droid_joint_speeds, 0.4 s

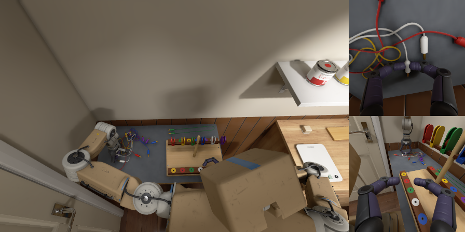R joints 58 29 -95 136 -6 -33 149, 225 91 158, 13 95 -29, 99 -14 0, 27, tips 0 -22 130, 0 22 131. L joints 106 82 -124 94 -71 -4 97, 284 578 -2, 1 8 -100, -100 9 0, 4, tips 0 12 128, 0 -9 129. Torso joints 505. Base. Camera -75 182 1012, 57 9 -82, 15 -99 0

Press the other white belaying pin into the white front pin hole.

[0.00, 0.00, 0.00, 0.00, 0.00, 0.00, 0.00, 0.79, 0.000, 0.000, 0.000, 0.000, 0.000, 0.000, 0.00, 0.00, 0.00, 0.00, 0.00, 0.00, 0.00, 1.00, 0.000, 0.000, 0.000, 0.000, 0.000, 0.000, 0.000, 0.000, 0.000, 0.000]
